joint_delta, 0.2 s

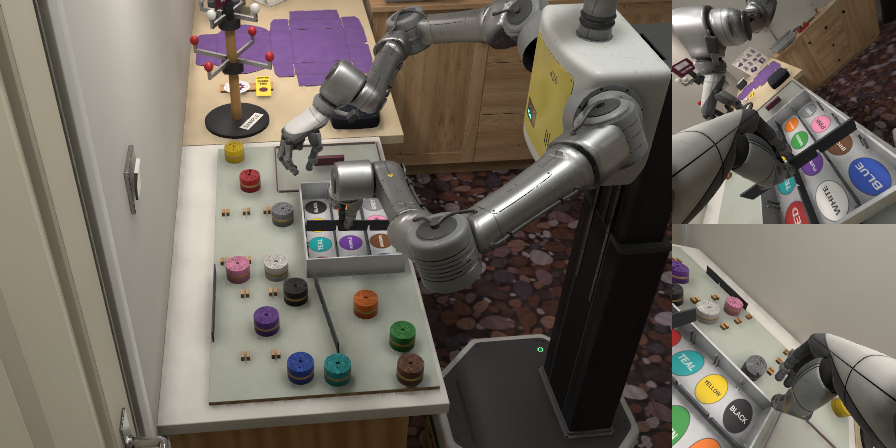R joints 42 58 -58 123 32 -71 64, 610 -210 127, 0 0 -100, 98 19 0, 19, tips 16 33 135, 25 69 135, 7 68 135, -11 44 71. L joints 67 45 -83 118 71 -37 -6, 524 -19 107, 6 -8 -100, 3 100 -8, 0, tips 17 -42 134, 26 -56 135, 6 -56 135, -11 -46 60. Torso joints 781. Base. Camera 698 1384 1217, -8 -78 -62, -99 10 0

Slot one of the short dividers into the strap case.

Rt500500500m500500500r500500500 L502498499498499495502500t500484494i497509496m500508496r500500500 B500500500
